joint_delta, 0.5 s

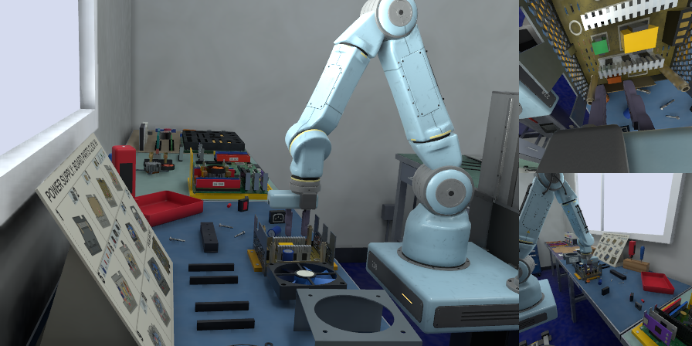R joints 12 19 18 136 -21 30 -80, 397 25 53, 0 0 -100, 100 -1 0, 24. Torso joints 457. Base. Camera 693 1067 411, -18 -96 -21, -98 17 6

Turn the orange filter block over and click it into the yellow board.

R478535475509484449539500 B500500500
